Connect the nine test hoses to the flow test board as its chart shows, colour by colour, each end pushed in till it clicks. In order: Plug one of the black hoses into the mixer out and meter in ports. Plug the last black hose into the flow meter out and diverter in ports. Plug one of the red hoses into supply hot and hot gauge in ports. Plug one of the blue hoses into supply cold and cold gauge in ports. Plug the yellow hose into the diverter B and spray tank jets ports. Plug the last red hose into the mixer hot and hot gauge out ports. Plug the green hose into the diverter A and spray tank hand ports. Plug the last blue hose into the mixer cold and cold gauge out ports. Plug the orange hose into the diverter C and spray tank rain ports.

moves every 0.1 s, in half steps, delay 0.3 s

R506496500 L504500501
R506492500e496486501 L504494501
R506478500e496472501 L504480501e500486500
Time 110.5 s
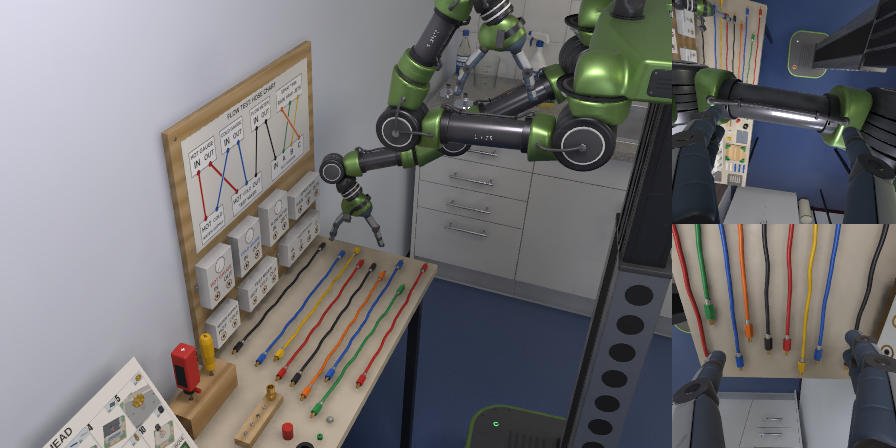C533 R513779666500600500405500530126t500425646i512574647m488574647e579695668 L580629577500600500595500470126t500575645i512426647m488426647e537653593

R506458500e498460501 L504460499e501466498
R506440500e498450501 L504444499e499448498
R508434500e496438501 L504436499e498442499
R508436500e496434501 L504438501e500444500
R508448500e491428502 L504450501e500456500
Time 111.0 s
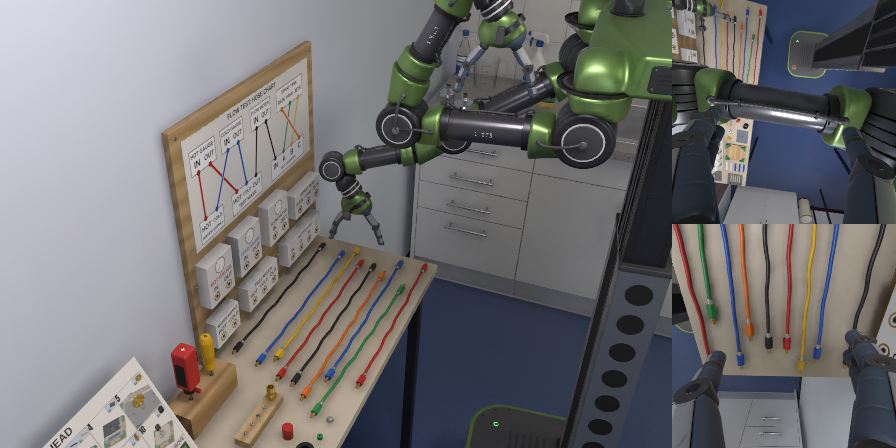C533 R513775666500600500405500530126t500425646i512574647m488574647e579690668 L580625577500600500595500470126t500575645i512426647m488426647e537648593

R506466500e491446502 L504468501
Re491466502
hold
L502498501
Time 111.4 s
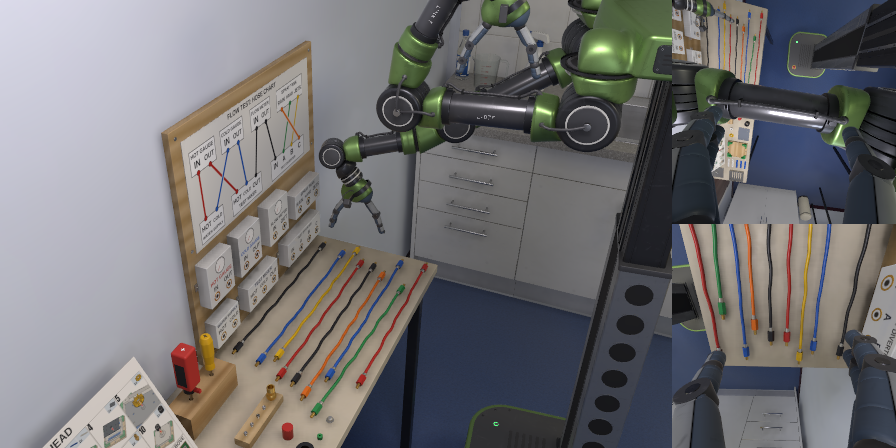C533 R513766666500600500405500530126t500425646i512574647m488574647e579681668 L581615577500600500595500470126t500575645i512426647m488426647e537639593

hold
hold
hold
hold
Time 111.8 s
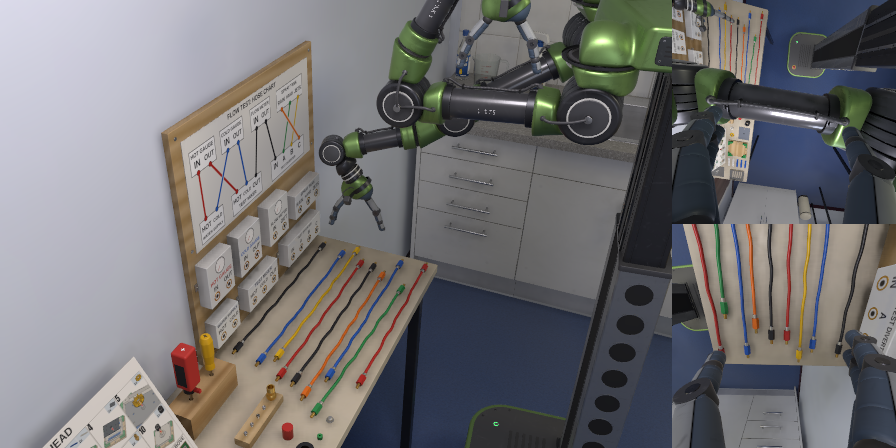C533 R513765666500600500405500530126t500425646i512574647m488574647e578680668 L580614577500600500595500470126t500575645i512426647m488426647e537639593

hold
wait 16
R506498502499500502500t500506500i500494500m500494500 L502506501499500496500t500493500i500507500m500507500
R504502501501498504500t500512500i500488500m500488500 L502514501497500489500t500488500i500512500m500512500
R502508501502496507500 L499528502492498477500t500488500i500512500m500512500
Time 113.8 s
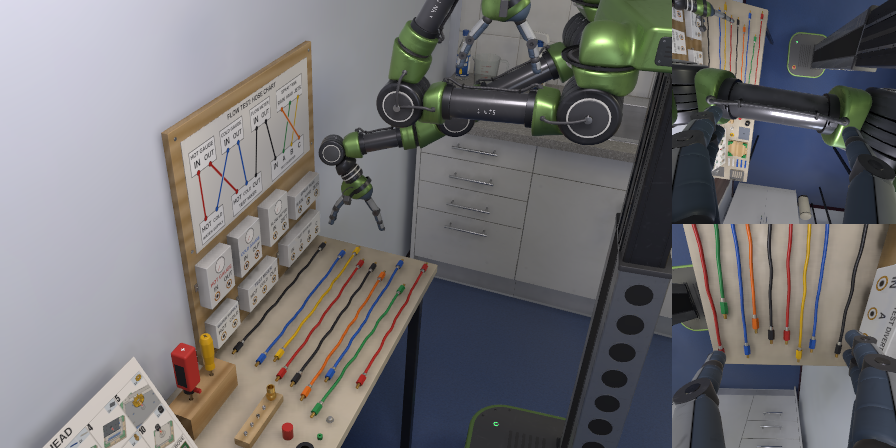C533 R513765666500600500405500530126t500425646i512574647m488574647e578680668 L580614577500600500595500470126t500575645i512426647m488426647e537639593

R500512500504494509500t500511499i500490499m500490499 L498540501489498466500t500489500i500511500m500511500
R498514499503492511500t500511500i500489500m500489500 L494548500487498459500t500489500i500511500m500511500
R498514501503492511500t500511500i500489500m500489500 L494550498488496455500t500489500i500511500m500511500
R498514499503492511500t500512500i500488500m500488500 L494550498488496453500t500489500i500511500m500511500
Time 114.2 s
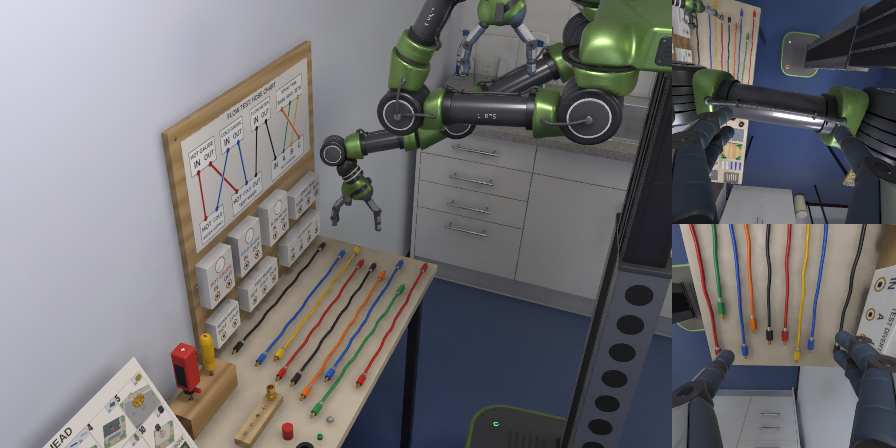C533 R513766666497600501404497528107t500438646i512561647m488561647e580683667 L580618577511599496595489471105t500562646i512439647m488439647e538648592

R500512500503492511500t500511498i500489498m500489498 L497548497488494453500t500489499i500511498m500511498
R502512501503492511500t500511494i500488494m500488494 L497546495488494453500t500489495i500511494m500511494
R502512501503492511500t500512488i500488488m500488488 L498544493488492455500t500489490i500512489m500512489
R504512501503492511500t500513486i500487486m500487486 L498542493488492455500t500487485i500513486m500513486
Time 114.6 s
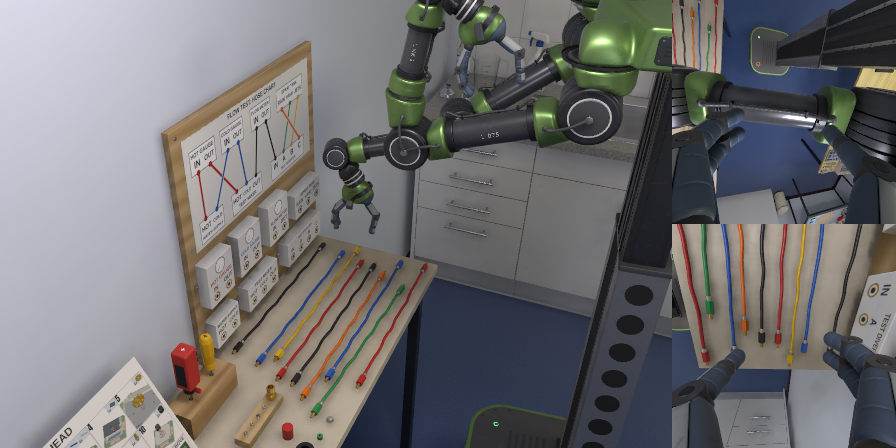C533 R511769666491600502403491524079t500451645i512547646m488547646e583687666 L579627577537592490589461474079t500549646i512452647m488452647e543667587

R504510501503492511500t500512489i500489489m500489489 L498542493488492453500t500489488i500511489m500511489
R506508500503492511500t500511494i500489494m500489494 L500540494490492454500t500489493i500510494m500510494
R506508500503494511500t500510498i500490498m500490498 L500540494490492454500t500490497i500510498m500510498
R508508500503494511500t500506500i500495500m500495500 L500538492490492454500t500494499i500506499m500506499
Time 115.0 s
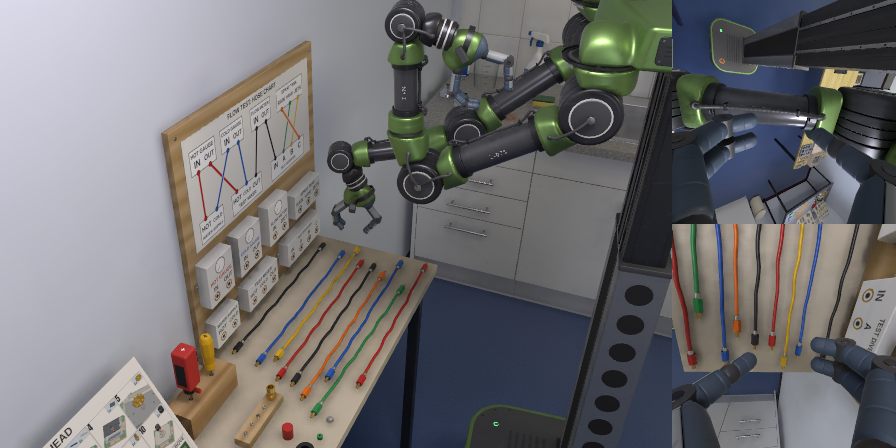C533 R511771666485599503403484519047t500467632i512531632m488531632e587692666 L579634575561578486576437482047t500534632i512469633m488469633e551685581

R510506503501494511500t500505500i500495500m500495500 L502536492490492454500t500494500i500506500m500506500
R510504503501492511500t500503499i500498500m500498500 L502534492490492454500t500497499i500502499m500502499
R512506501502492509500t500508496i500494498m500494498 L502534492492492454500t500492496i500506498m500506498
R512504501504492509500t500503498i500498499m500498499 L502534494493492452500t500497499i500502499m500502499
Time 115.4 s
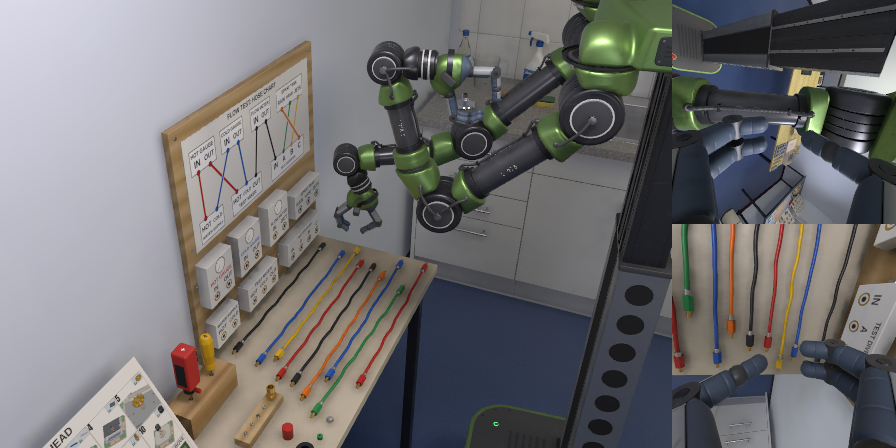C533 R512773666478597504404478515030t500476630i512523631m488523631e592697665 L579640574580558486557418489030t500525630i512477631m488477631e562699575

R512504501504494509500t500507497i500495498m500495498 L504532493493492452500t500493497i500505498m500505498
R512502501502494509500t500498502i500501501m500501501 L504530493493492452500t500502502i500499501m500499501
R515502500502494509500 L504530495492494454500
R516502501502492509500 L504528495492494454500
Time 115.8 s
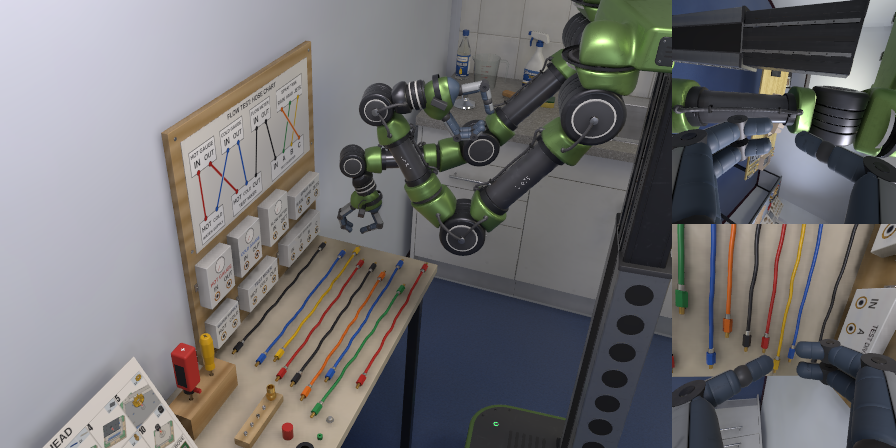C533 R513774666473596504404473510021t500481627i512519629m488519629e597702665 L579645573594533488532405495021t500519628i512481629m488481629e575710569

R516502501502492509500t500498501 L503528497493494452500
R518502503502494509500 L505528497493492452500
R518500501502494509500 L503526497493494452500
R520500502502494507500 L503526497493494452500
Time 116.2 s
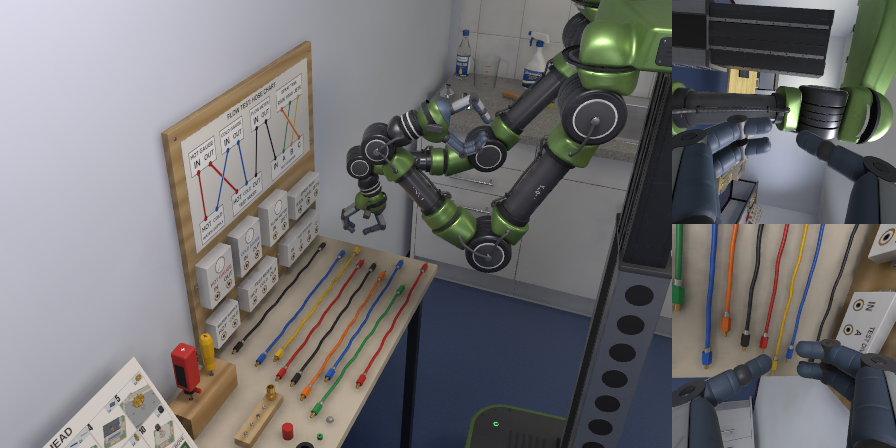C533 R515774666468595504406468506023t500480629i512520630m488520630e602706665 L579649572599505490505400500023t500521629i512480630m488480630e590718565

R521500500502492507500 L502524499495494453500
R522500502504492507500 L502524501495494453500
R523498500504492507500 L502524501495494453500
R524496503502494507500 L499524502493496452500
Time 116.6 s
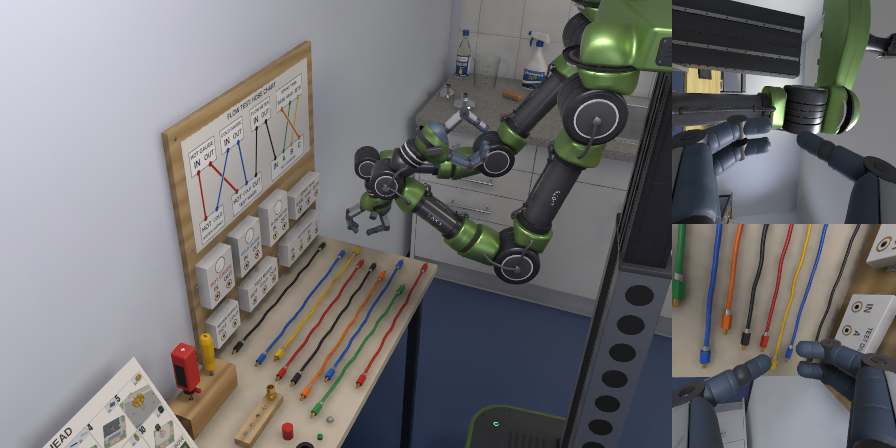C533 R517774667464593504407464502024t500479629i512520630m488520630e608710664 L579653571597477495477403504024t500521629i512480630m488480630e605723562

R525496501502494507500 L499524502493496452500
R525498501502494507500 L497524503493498452500
R525498501502494507500 L497524503495498453500
R527498501502494507500 L496524505495498453500
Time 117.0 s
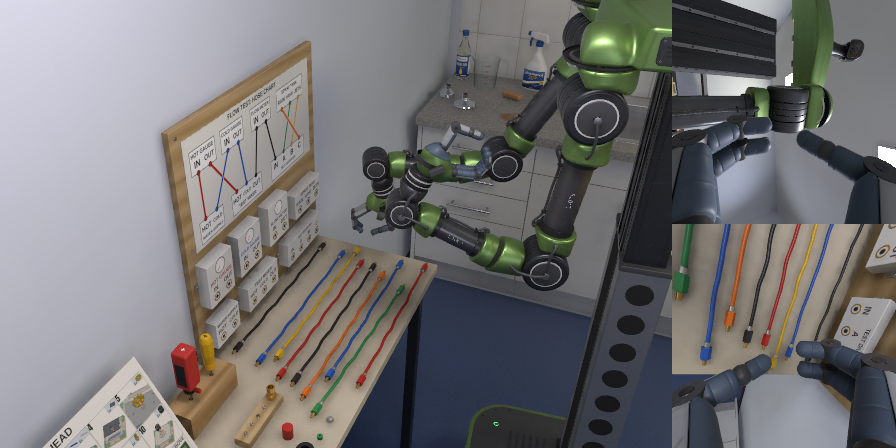C533 R521774667460591503408460498024t500479629i512520630m488520630e614713664 L578656572587451499451413506024t500521629i512480630m488480630e620725560

R529496500502492507500 L495524505493498452500
R529496500502492507500 L494526507493498452500
R529494500502492507500 L493526509493498452500
R531494501502494507500 L493526510493500450500
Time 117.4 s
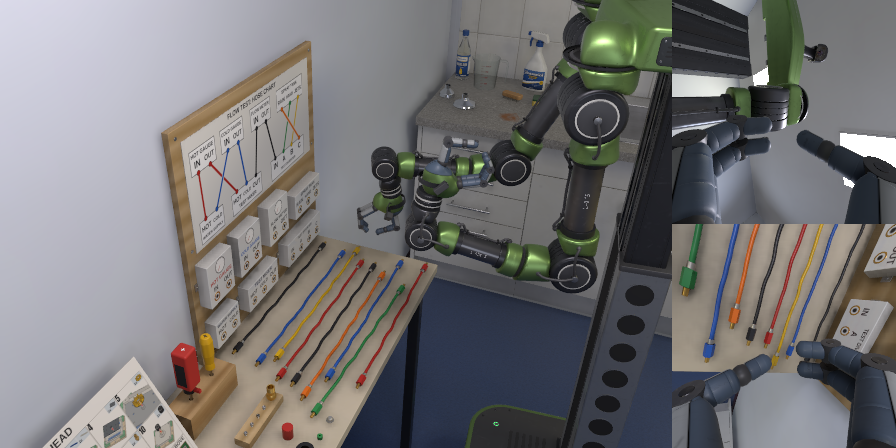C533 R525774667456590503410456494024t500479629i512520630m488520630e620717664 L577660572570429502429430509024t500521629i512480630m488480630e635724558

R531494501503494505500 L491528510493500450500
R531494501503494505500 L488530511491500452500
R531494501503494505500 L488530511491502452500
R533494501503494505500 L487530515491502452500
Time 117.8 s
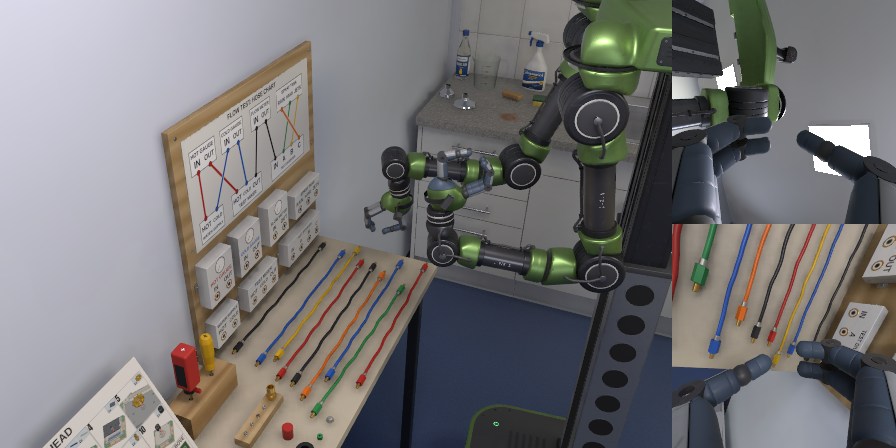C533 R530773667453588503412453490024t500479629i512520630m488520630e627719664 L574664574548412505412453511024t500521629i512480630m488480630e649722555

R533494501503494505500 L487532515491502452500
R535494500503492505500 L489536518490504454500
R535492500503492505500 L489538518488504453500
R535494500 L488538520488504453500
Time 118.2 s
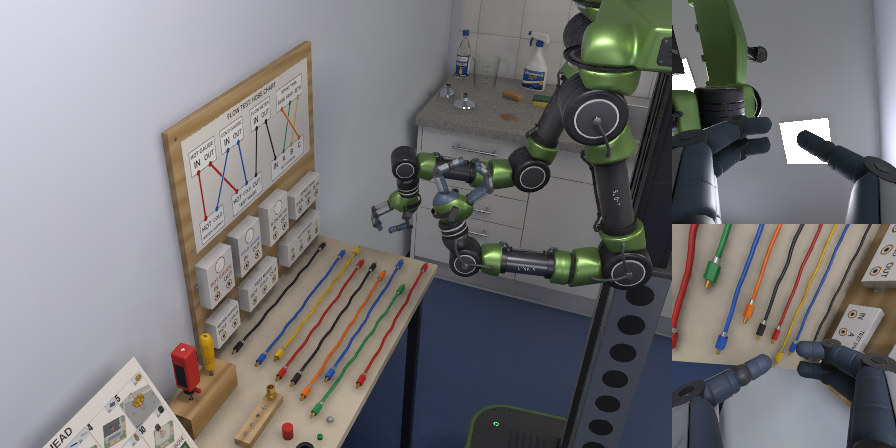C533 R535772667450587502414451486024t500479629i512520630m488520630e633721664 L571669576522403510403480513024t500521629i512480630m488480630e661717552

R534492499501494502500 L489536518490504455500
R525496501501496502500 L492526512492504469500
R515496500 L496516507
hold
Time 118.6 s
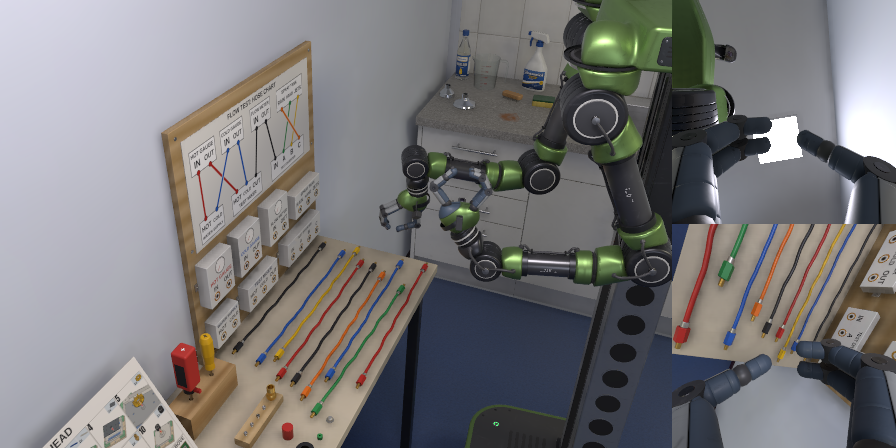C533 R540771667448586501416449482024t500479629i512520630m488520630e640723664 L568676579495401516402507516024t500521629i512480630m488480630e671712548

L499500502499500498500
hold
hold
L504498499
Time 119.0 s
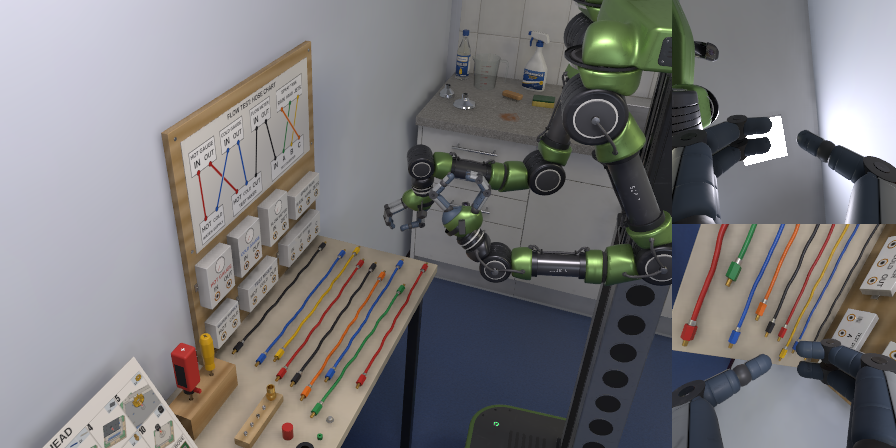C533 R542771667448585501416449481024t500479629i512520630m488520630e642723664 L567678580488402518403515517024t500521629i512480630m488480630e673711547

hold
hold
R504498501 L506498500
L507498498
hold
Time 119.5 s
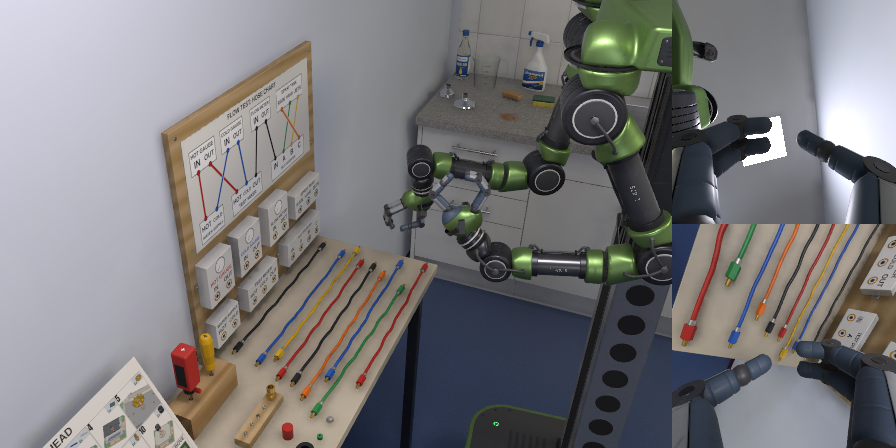C533 R542771667448585501416449481024t500479629i512520630m488520630e642723664 L567678580488402518403515517024t500521629i512480630m488480630e673711547

L504498499
hold
hold
hold
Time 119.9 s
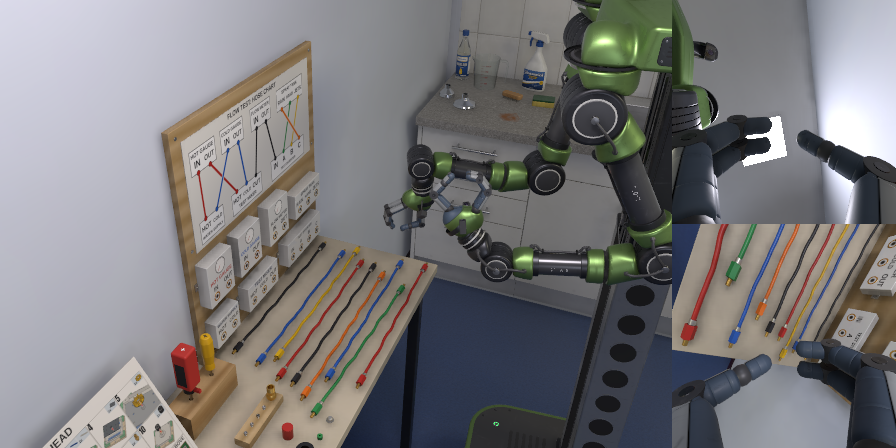C533 R542771667448585501416449481024t500479629i512520630m488520630e642723664 L568677580488402518403515517024t500521629i512480630m488480630e674710547

R513496499500498500500 L498514508496502484500
R525494499501494502500 L494530515492504471500
R535492500 L492542521489506459500
R540492499503492503500 L493546523488506455500
R540492499503494503500 L495548526486508454500
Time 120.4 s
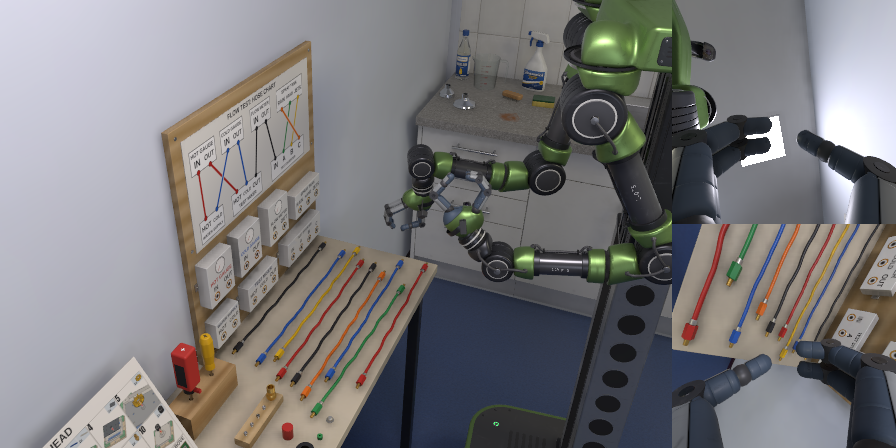C533 R543770667447585500417449480024t500479629i512520630m488520630e644724664 L567679581481404520404522518024t500521629i512480630m488480630e676709546

R540494499503492503500 L492552527484508454500
R540492499503494503500 L492554527482508453500
R539492501501494502500 L494554529482508453500
R540492499501494502500 L498556529482510455500
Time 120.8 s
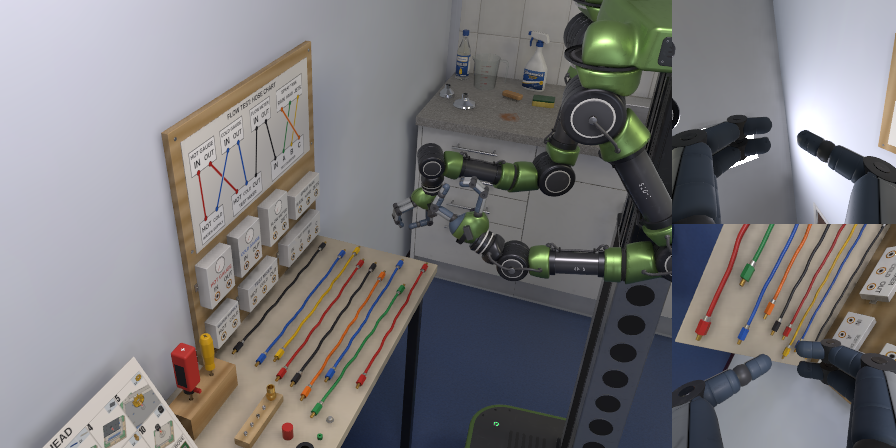C533 R550769667446584500418448475024t500479629i512520630m488520630e651724664 L565688586459413528414547519024t500521629i512480630m488480630e681704540

R540492499501492502500 L500558529482510455500
R540492499504492501500 L502558528480510455500
R540490499504494501500 L502556528479510457500
R535492500502494501500 L505552524481508463500
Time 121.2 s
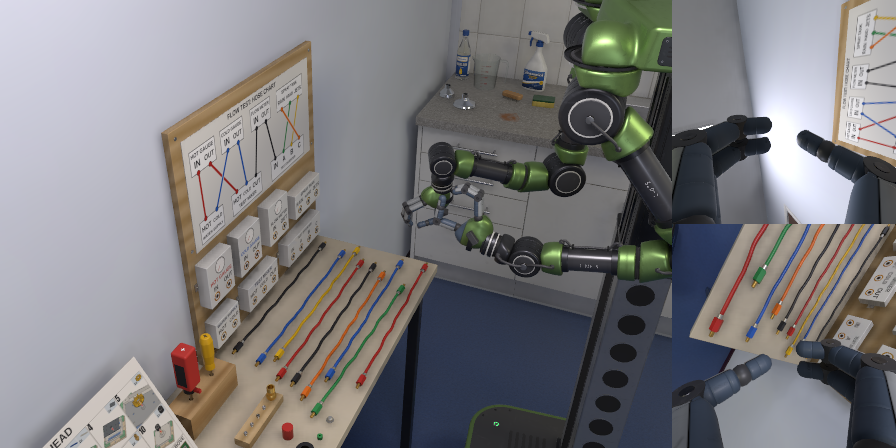C533 R556768666445583499420447472024t500479629i512520630m488520630e658725664 L563698590440430539430570517024t500521629i512480630m488480630e685699533

R529494500502496501500 L507544521484508470500
R525494501502496501500 L505538518487506473500
R527496499502496501500 L508538517485506473500e491490466
R532494499502494501500 L509546519482506468500e486490461
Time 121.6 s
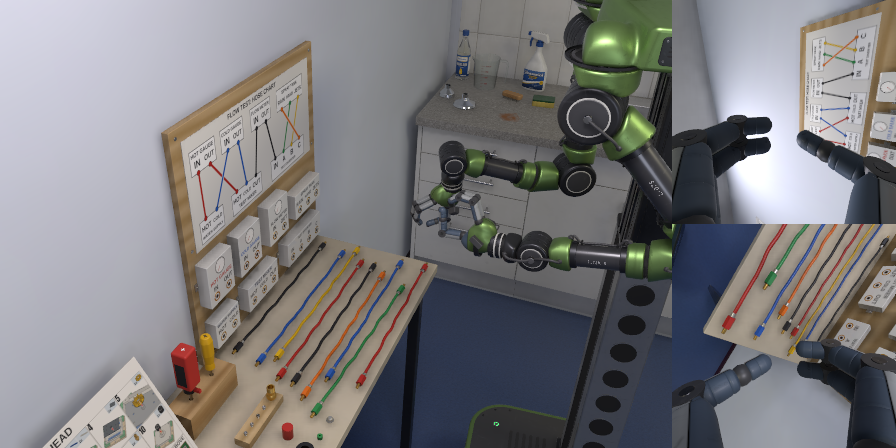C533 R562767666444583498422447468024t500479629i512520630m488520630e664725664 L564707595429450549448585511024t500521629i512480630m488480630e686695528

R537492500502494501500 L513554520477508464500e483490458
R540490499502494501500 L515558519476508462500
R542490499502494501500 L518562518474508459500
R542490499502492501500 L520562516472508459500
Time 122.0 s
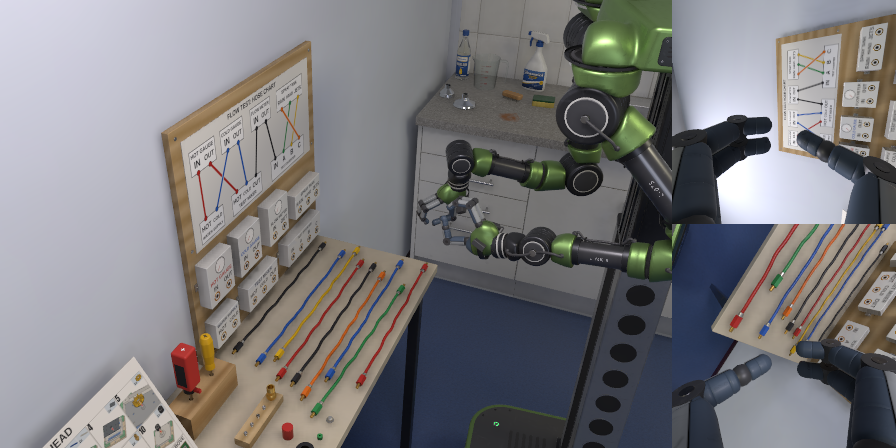C533 R567766666444583497423447465024t500479629i512520630m488520630e669724665 L565715598424468556464593504024t500521629i512480630m488480630e684694522

R544492500502492501500 L520562516470508460500
R542490499504492501500 L521560512469510462500
R542490499504492499500 L520558510466510465500
R542490499 L521556506466510467500
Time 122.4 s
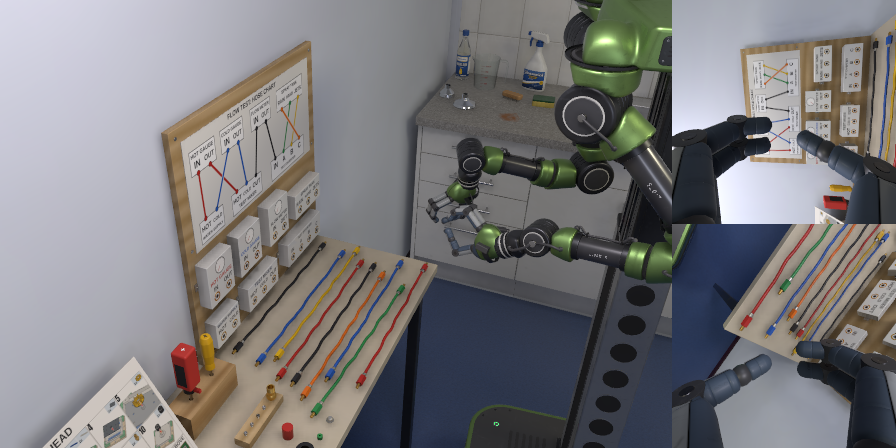C533 R574764666444583496425447461024t500479629i512520630m488520630e676723665 L568726601422495563486599490024t500521629i512480630m488480630e680694517

R539490501502494499500 L520554504463512471500
R539490501502494501500 L519552499460512472500
R537490500502492501500 L516550494459514476500
R537490500502494501500 L515548492459514478500
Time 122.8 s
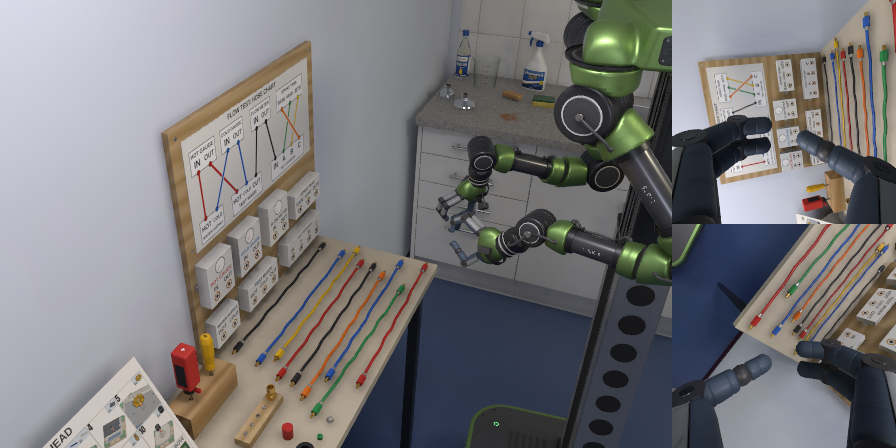C533 R581762666444583495426448457024t500479629i512520630m488520630e683721666 L571737602428523565504596471024t500521629i512480630m488480630e676696516

R535490500502494499500 L512546489459512478500
R535488500502494499500 L510542486457512477500
R535488500502492499500 L507540483457510475500
R535488500502492501500 L504536480457510475500
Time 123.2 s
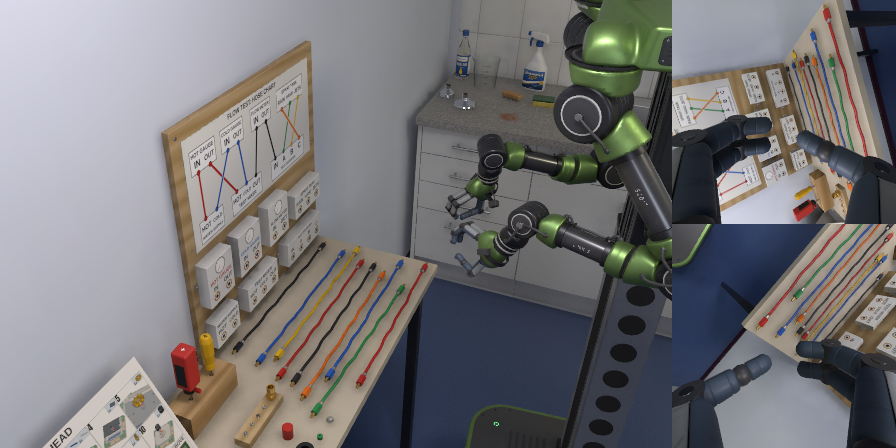C533 R587761666444583494428448454024t500479629i512520630m488520630e690719666 L574745601437547562513585449024t500521629i512480630m488480630e671701518

R534488499502494501500 L500534477459508476500
R534486499502494501500 L496532476460506474500
R531488501502494501500 L496528478465504476500
R525490501 L497520482473502480500
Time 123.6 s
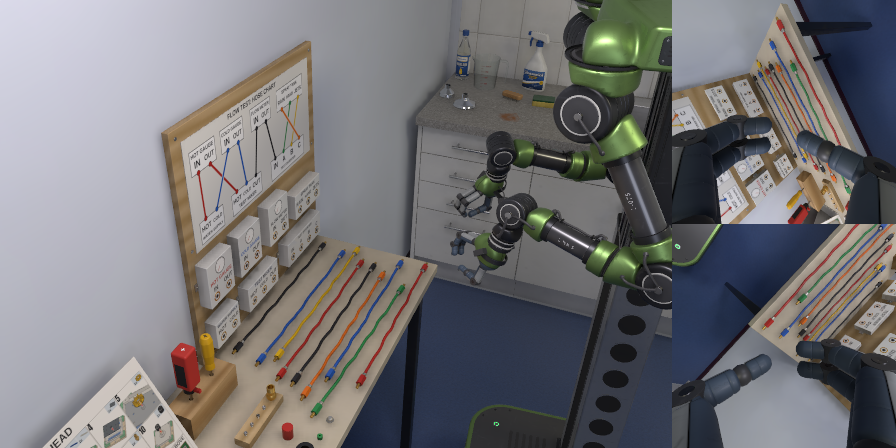C533 R593759665445583493430449450024t500479629i512520630m488520630e696717667 L575752597449569552520568429024t500521629i512480630m488480630e664708524

R516494501 L497512489481500486500
hold
hold
hold
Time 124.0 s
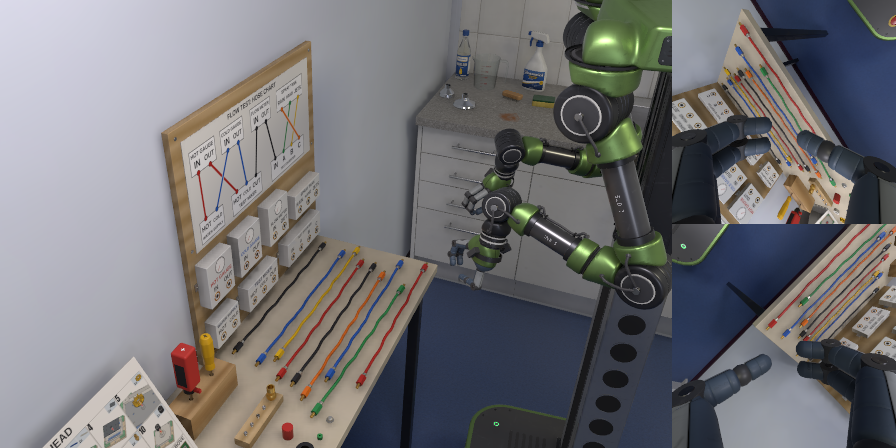C533 R597757665445583492431450448024t500479629i512520630m488520630e701714668 L575757594458582539525552418024t500521629i512480630m488480630e658714530

hold
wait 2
L498502501
R500502500 L496502501
hold
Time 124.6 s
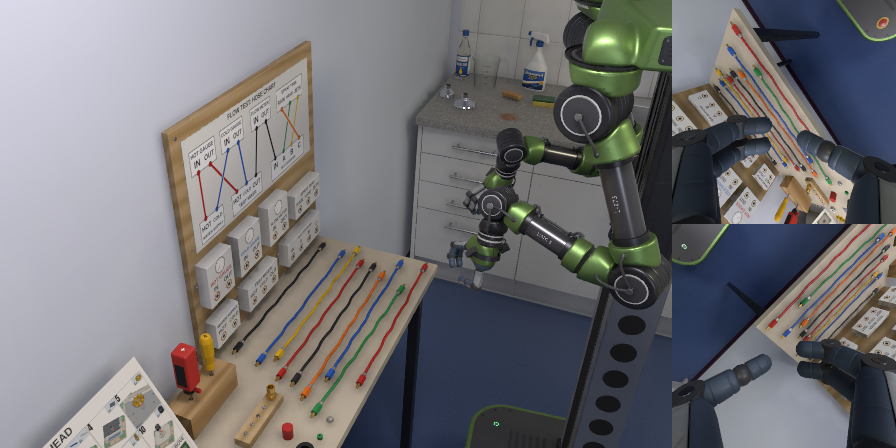C533 R598757665445583492431450448024t500479629i512520630m488520630e701714668 L575757593459583538526550418024t500521629i512480630m488480630e657714531

hold
hold
hold
B503502499
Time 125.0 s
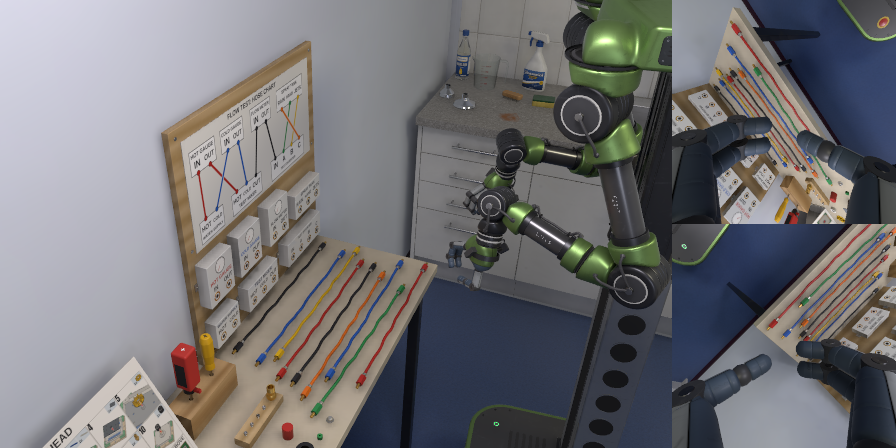C533 R597757665445583492431450448024t500479629i512520630m488520630e701714668 L574757594459583538526550418024t500521629i512480630m488480630e657715532

B510507497
B520514495
B529521493
B538527491
R487500496 B545531489
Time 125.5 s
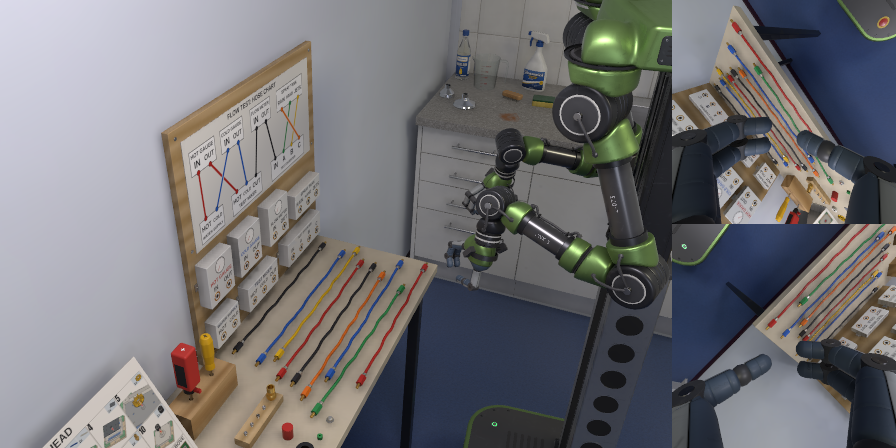C533 R595757665444583493431449449024t500479629i512520630m488520630e697714666 L571757593459583538525550417024t500521629i512480630m488480630e652715530

B551535487
B554537486
B556538485
B556538485
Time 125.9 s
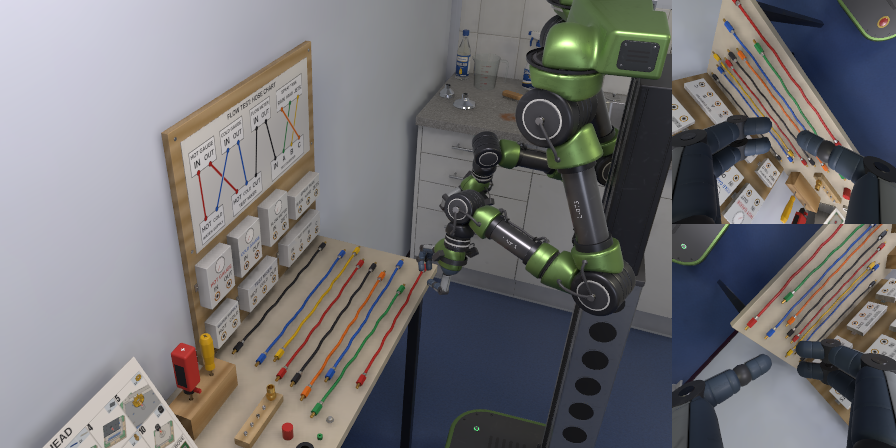C533 R574757660445583494429449451024t500479629i512520630m488520630e677715659 L548757589461583539523550417024t500521629i512480630m488480630e628715525

B554538486
B551536487
B547533488
B541528489
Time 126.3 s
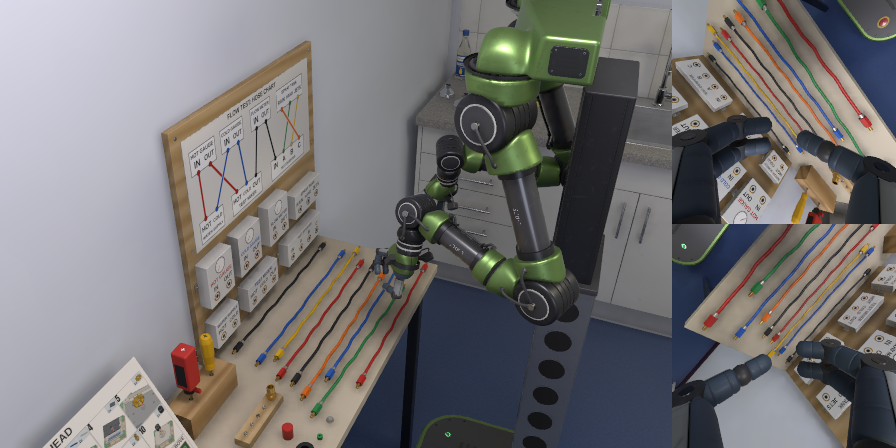C533 R549757656444583497427450454024t500479629i512520630m488520630e653714650 L520757586463583541519550416024t500521629i512480630m488480630e598715518

B533523492
B524517494
B514510496
hold
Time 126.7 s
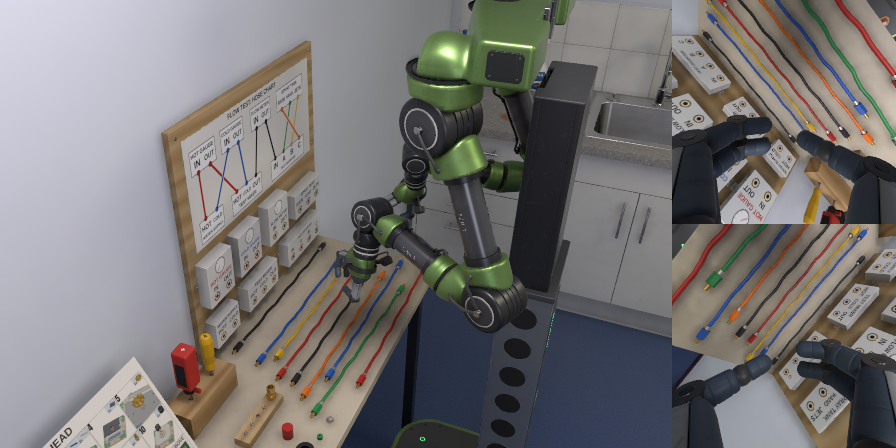C533 R529757653445583499425450456024t500479629i512520630m488520630e634714644 L498758584464583542517550415024t500521629i512480630m488480630e575715514

hold
hold
hold
hold
